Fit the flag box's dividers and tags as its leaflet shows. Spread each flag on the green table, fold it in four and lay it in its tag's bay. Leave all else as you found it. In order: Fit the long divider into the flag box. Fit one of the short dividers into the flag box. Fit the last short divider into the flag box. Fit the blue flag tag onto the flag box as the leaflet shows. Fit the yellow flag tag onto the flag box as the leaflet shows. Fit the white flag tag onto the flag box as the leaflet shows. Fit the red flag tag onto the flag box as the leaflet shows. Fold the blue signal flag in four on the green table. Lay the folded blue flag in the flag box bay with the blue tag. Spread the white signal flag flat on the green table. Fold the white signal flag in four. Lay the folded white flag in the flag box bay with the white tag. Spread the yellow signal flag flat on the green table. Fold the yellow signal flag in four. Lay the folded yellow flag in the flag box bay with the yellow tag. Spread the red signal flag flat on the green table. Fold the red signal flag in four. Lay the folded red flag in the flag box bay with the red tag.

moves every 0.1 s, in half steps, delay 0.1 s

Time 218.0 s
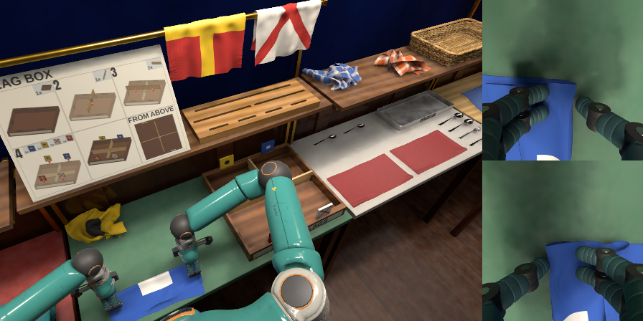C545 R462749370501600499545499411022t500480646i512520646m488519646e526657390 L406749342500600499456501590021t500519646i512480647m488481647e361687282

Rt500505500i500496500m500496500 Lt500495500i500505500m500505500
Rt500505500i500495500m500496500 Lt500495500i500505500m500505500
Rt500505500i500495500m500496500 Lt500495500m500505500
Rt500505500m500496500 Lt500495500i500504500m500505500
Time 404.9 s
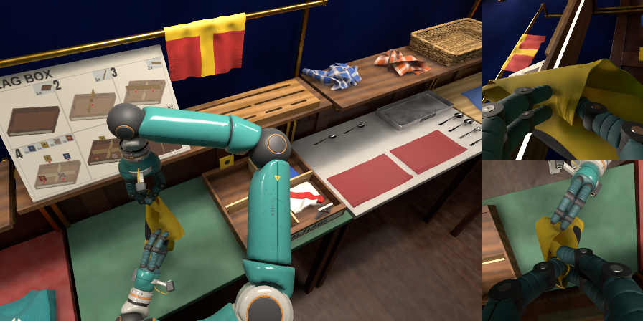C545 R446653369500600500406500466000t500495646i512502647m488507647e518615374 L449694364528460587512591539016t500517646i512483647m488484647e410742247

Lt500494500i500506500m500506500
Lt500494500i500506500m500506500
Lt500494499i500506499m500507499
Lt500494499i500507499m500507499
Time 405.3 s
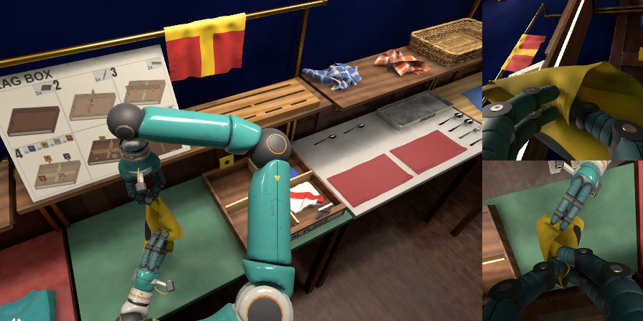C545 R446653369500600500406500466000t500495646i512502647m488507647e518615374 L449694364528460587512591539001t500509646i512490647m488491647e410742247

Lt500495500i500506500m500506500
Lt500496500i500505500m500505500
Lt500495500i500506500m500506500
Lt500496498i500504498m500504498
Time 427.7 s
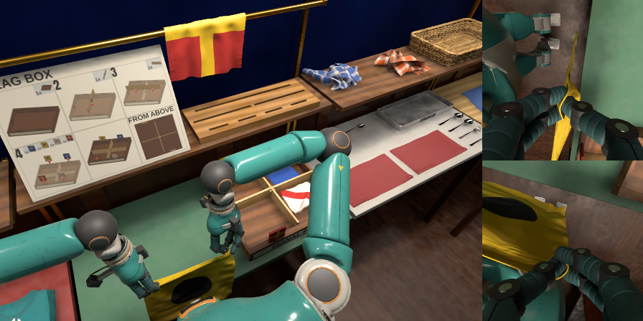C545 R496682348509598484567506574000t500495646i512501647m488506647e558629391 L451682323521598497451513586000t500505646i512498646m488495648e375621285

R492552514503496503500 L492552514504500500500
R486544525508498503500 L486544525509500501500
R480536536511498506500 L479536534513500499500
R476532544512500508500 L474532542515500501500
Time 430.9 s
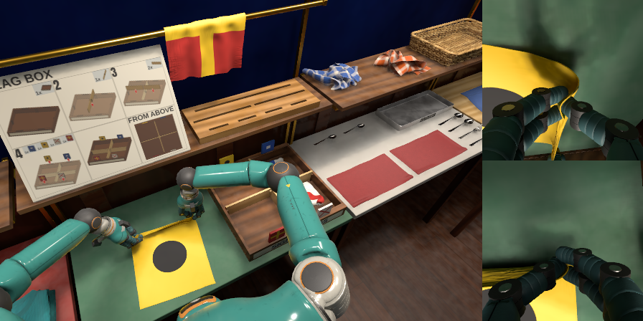C545 R457742417495599510595502530000t500495646i512501647m488506647e530665395 L412741391531590529451489587000t500505646i512497647m488495648e378667306

R482524531490520497500 L480524531492500495500
R486518525490518495500 L484520525489500494500
R490512519492516495500 L488512520490500495500
R492510514492512497500 L492510512492500497500
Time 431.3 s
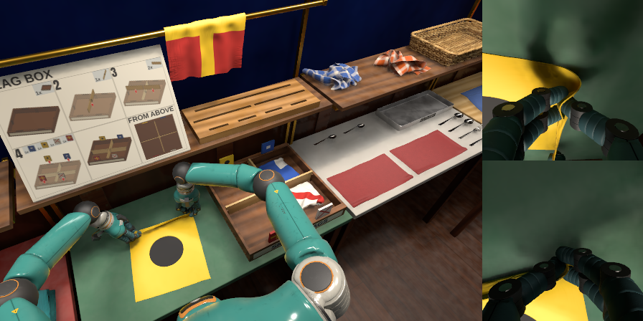C545 R454746423499600502599501515000t500495646i512501647m488506647e520670391 L409746398536591523451497587000t500505646i512497647m488495648e385672313

R497506508
R499502503500502500500
hold
hold
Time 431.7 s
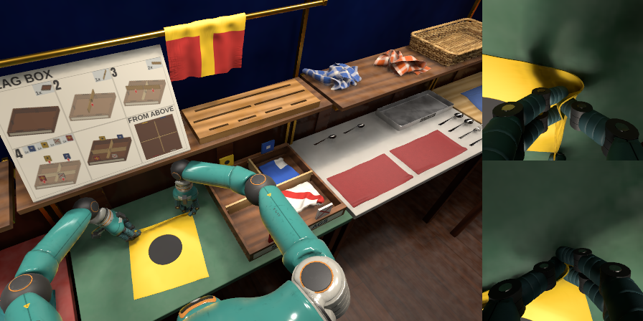C545 R453747424500600500599500511000t500495646i512502647m488506647e518671390 L408747399537591521451500587000t500505646i512497647m488495648e387673314

hold
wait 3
R503500501
hold
hold
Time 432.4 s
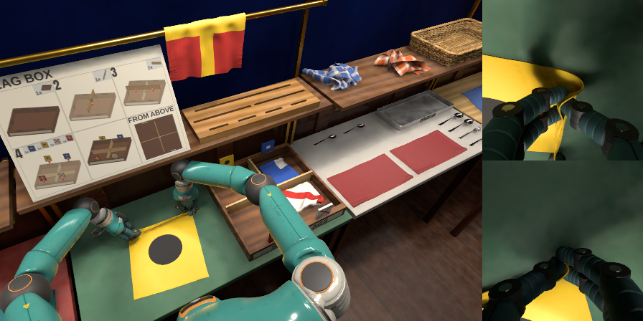C545 R453747424500600500599500511000t500495646i512502647m488506647e518671391 L408747399537591521451500587000t500505646i512497647m488495648e387673314

R500500500
Rt500508496i500495497m500494497 Lt500490495i500506496m500509495
Rt500497498i500506499m500503499 Lt500502498i500496499m500498498
Rt500485499i500517500m500513499 Lt500514500i500484500m500486499
Rt500482500i500520501m500516500 Lt500519500i500481500m500483499
Rt500484500i500517500m500514500 L501500502t500517501i500484500m500485500
Rt500492500i500509500 Lt500508500i500491500
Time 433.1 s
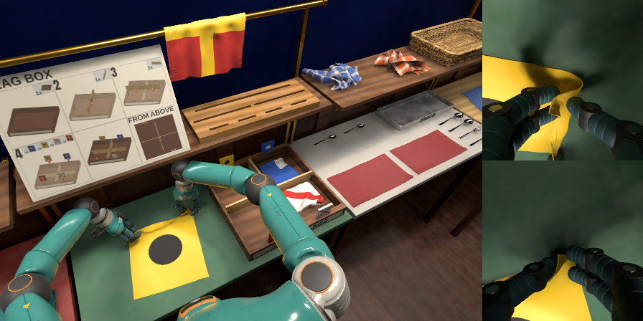C545 R453747424500600500599500511020t500480646i512517647m488518646e518671391 L408747399537591521451500587020t500519645i512482646m488482646e387673315

Rm500503500 Li500497500m500497500
Ri500501500
hold
Rt500501500
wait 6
R498496505505498502500t500495500i500505500m500505500 L493498509505500502500t500505500i500495500m500495500
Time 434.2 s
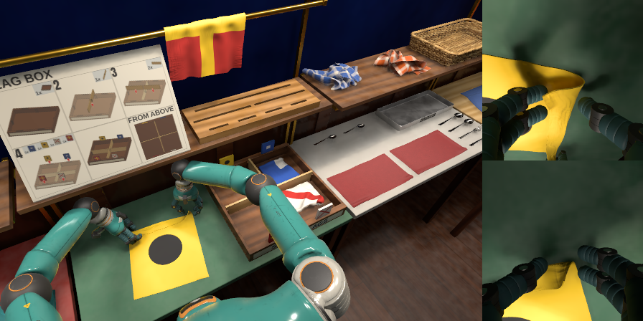C545 R453747424500600500599500511030t500476646i512523647m488523646e518671391 L408747399537591521451500587030t500524645i512477646m488477646e387673315

R496490512508494505500 L486494518511500506500
R496484517513488506500 L485488521515498511500e490482495
R495480515516484507500t500498500 L486482520517498515500
R498474507516482507500 L492474514515500516500
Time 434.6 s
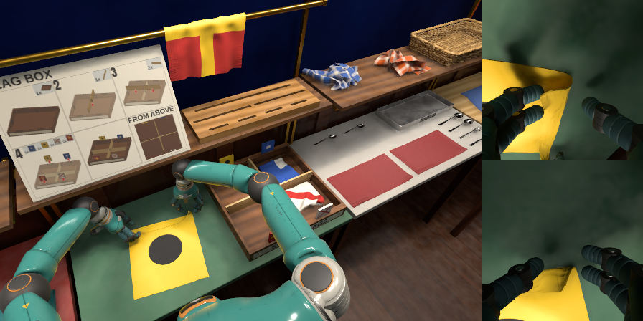C545 R452745427496600507598502518039t500472646i512528647m488527646e521669392 L405745403531591529451490586039t500529645i512472646m488473646e385670314

R501470502515478505500 L496470506511498517500
R502472495514474503500e528472511 L499470498506498517500
R505478490511474502500 L503478490503500514500
R507486484506472498500 L504486488502500510500
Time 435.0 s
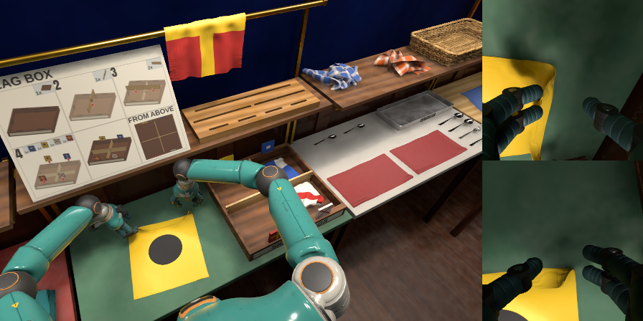C545 R452739427491598517594503535040t500471646i512528647m488528646e528663394 L404739403520592535452478585039t500529645i512472646m488472646e382663312

R507490480502470495500 L507490484499500509500
R508492477502470495500 L506492483497502508500
R508492477502472495500 L506492483496502506500
R508494477502472495500 L506494483496500506500
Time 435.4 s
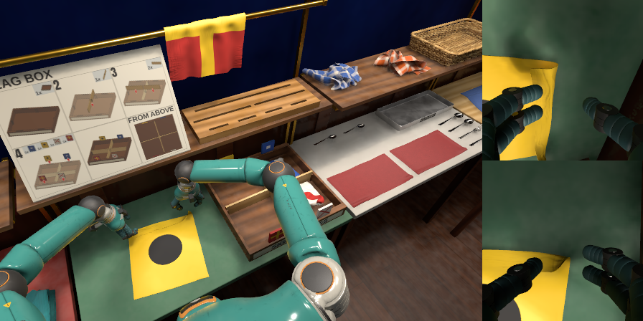C545 R454737423490598517584499554040t500471646i512528647m488528646e531662395 L405737400514593534455475586039t500529645i512472646m488472646e381659310

R508492477502470495500 L506494483497500508500
R510492477500470494500 L506492483497502508500e497476499
R510492477500470494500e510486503 L506492483496502506500
R508494477502472495500 L508494482496502506500
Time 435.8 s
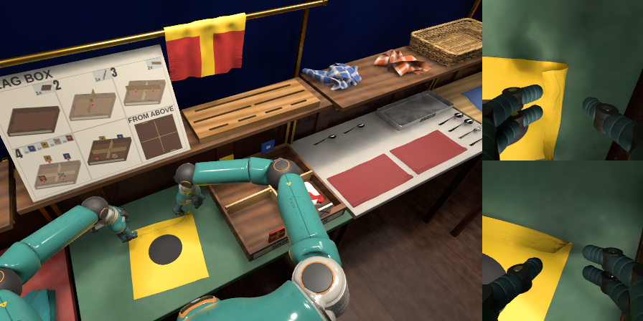C545 R456735418491598516570495571040t500471646i512528647m488528646e534660396 L406736396509594532456475586039t500529645i512472646m488472646e380655310

R507490478502472495500 L508492482497502508500
R508494477502470493500 L506494483497500508500
R509492479502470495500 L506492483496500506500
R509494479500474496500 L506492483498502505500
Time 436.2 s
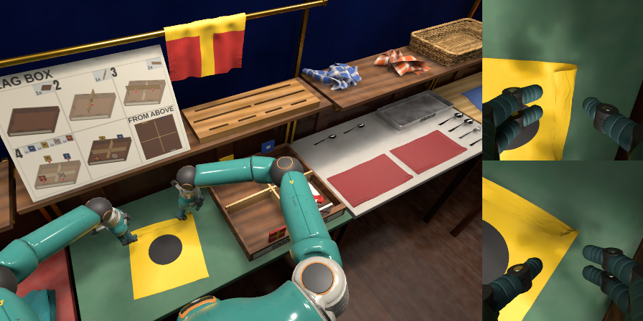C545 R458734413491598516552491585040t500471646i512528647m488528646e536658396 L408734392504595529458475587039t500529645i512472646m488472646e380652309

R508494482500476496500 L505494485498502505500
R505496485500480496500 L505496490498500505500
R505496490501486497500 L503498492
R502498495 L502498495499500503500
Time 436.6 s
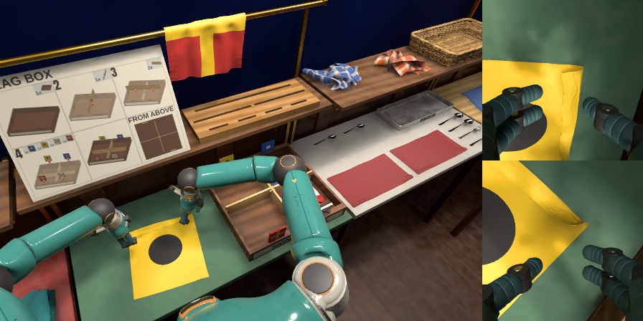C545 R459733409492599515537489592040t500471646i512528647m488528646e537657396 L409733389501596528460475588039t500529645i512472646m488472646e380650309

R501500497500498500500
hold
hold
R498504501501494497500t500505500i500496500m500496500 L502506499498500501500t500496500i500504500m500504500
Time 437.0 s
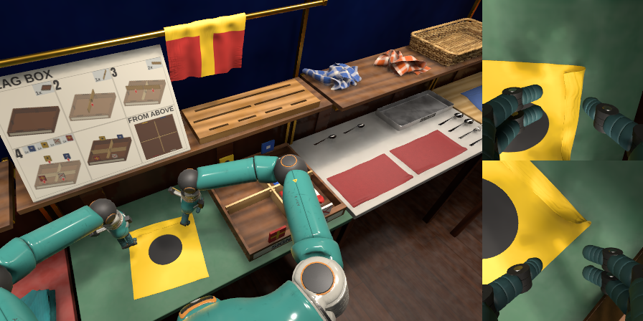C545 R460732409491598515535489593040t500471646i512528647m488528646e538657396 L409733389500596528460475588039t500529645i512472646m488472646e380650309

R496508501501486497500t500512500i500488500m500488500 L502508499496502501500t500489500i500512500m500511500
R494512502501480497500t500512500i500488500 L504512499494502502500t500489500i500512500m500511500
R495514504503476497500t500512500i500487500m500488500 L504514499495500504500t500488500i500512500m500512500
R495516504503474497500t500503499i500497499m500498499e491500499 L504516499495500504500t500498500i500502500m500501500
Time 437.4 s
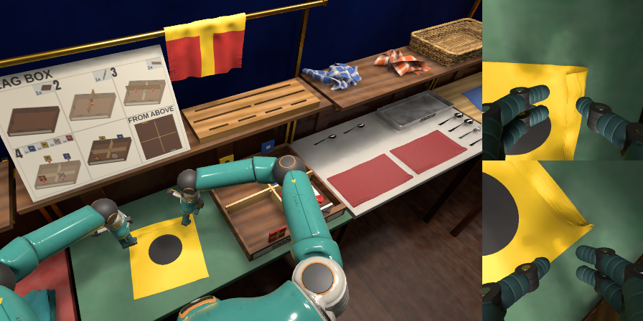C545 R459734409492599515525488596019t500482646i512518647m488518647e536658396 L409735388499597525461477589019t500519645i512482647m488482646e381651311

R494516502502472495500t500507497i500495498m500495498 L504514499495500504500t500495499i500504499m500504499
R494516502502472495500t500501500i500499500m500499500 L505514496493502505500t500499500i500501500m500501500
R494516502503472497500t500503500i500497500m500497500 L505516496493502505500t500495499i500504499m500504499
R495516504503472497500t500505499i500495499m500496499 L506516498493500505500t500498500i500502500m500502500
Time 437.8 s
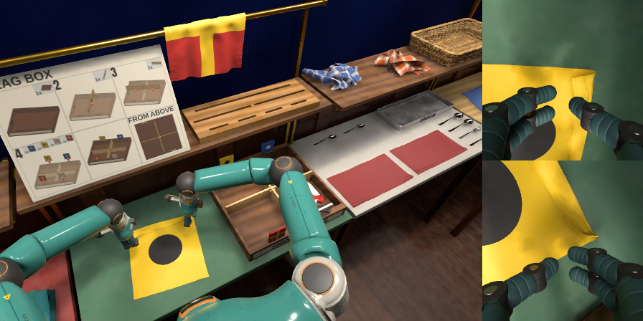C545 R458738410492599515504485599009t500488645i512513646m488513646e534659396 L410738388496598521463479590011t500514645i512486646m488486646e383652313

R494516502503470497500t500500501i500498501m500498501 L506516498493500505500
R494516502502470495500t500501500i500499500m500500501 L504516499495502504500t500495498i500504499m500504499
R494516502502472495500t500503499i500498499m500498499 L504516499495502504500t500500501i500501500m500500501
R495518504503472497500t500499500i500501500m500499500 L503518501t500497499i500503499m500502499
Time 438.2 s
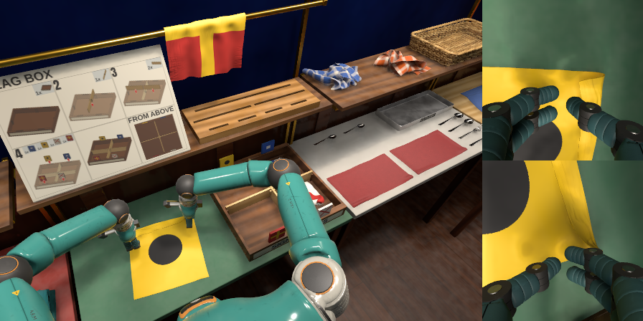C545 R457741410492599515482484597004t500490645i512510646m488512646e532661396 L411742387493598517464482592004t500510644i512490646m488489646e386654316

R498520505503472497500t500498501 L501520502499500503500t500501500i500500501m500499500
R498518505503474497500m500501501 L500520504498500501500t500501501i500499501m500501501
R498516505503478497500 L498516505m500500501
R499514503501482497500 L497512503
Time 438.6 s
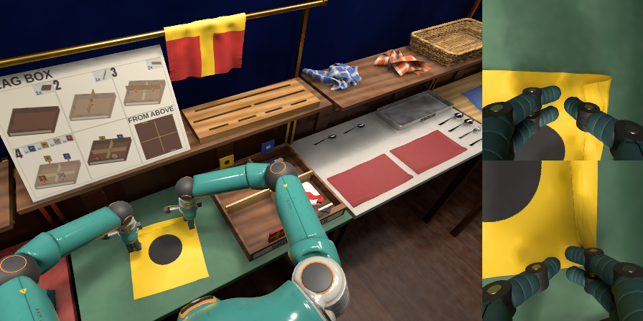C545 R456745411492598515462483591005t500489645i512511646m488511646e531663395 L411746388492599515464483592005t500511645i512490647m488489646e387657317

R499510503501486497500t500499500 L499510503e506500504
L501506502
R501500502500498500500
R500502500
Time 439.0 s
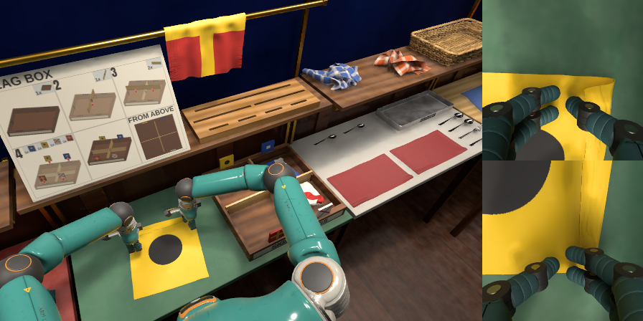C545 R456747412492598515455483587006t500488645i512511646m488511646e531664395 L411747388492599515464483592005t500512646i512489647m488489647e388657318

hold
hold
R498498505502498499500 L497500508
R496498512502494499500 L494500513503500501500
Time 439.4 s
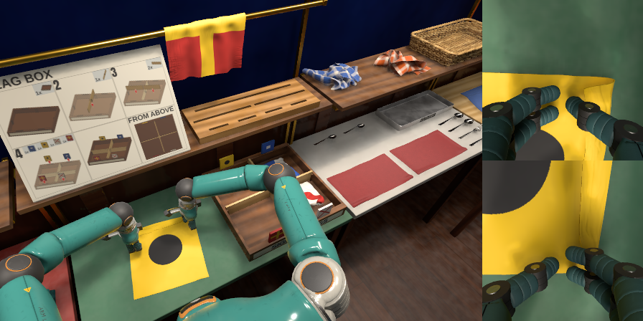C545 R455747412492598515454483587006t500488645i512511646m488511646e531664395 L410747389492599515464483592005t500512646i512489647m488489647e389657318

R492500518502492499500 L493500520
R491502521503490501500e489496498 L492500523503500501500
R490500523504488500500e489496498 L490500525
R490498525504488499500 L489500528503500501500
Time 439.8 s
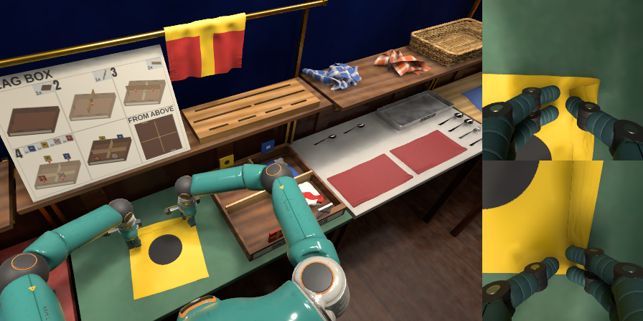C545 R454747417491598517448481583006t500488645i512511646m488511646e529664395 L409747394491598517465481592005t500512646i512489647m488489647e391659320

R490502525504490499500 L487502528
R490500525504490500500 L487500528503500503500
R489500526504488500500 L487500528
R489500526504488499500 L489500528503500503500
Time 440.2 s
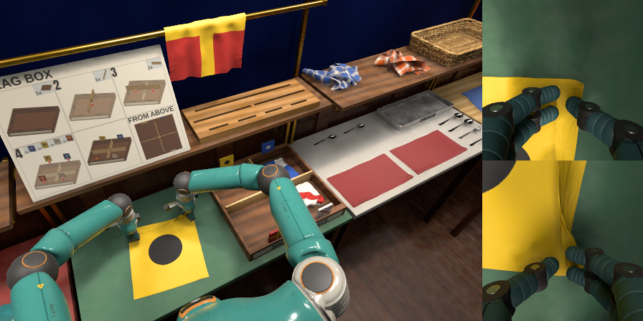C545 R451747422490598518441479578006t500488645i512511646m488511646e526665394 L406747400490598518465479591005t500512646i512489647m488489647e394661322

R490500525504488499500 L489500528
R490500523504488500500 L489500528503500501500
R490500523504490500500 L489500526503500501500
R491500521504492499500 L492500523503500501500
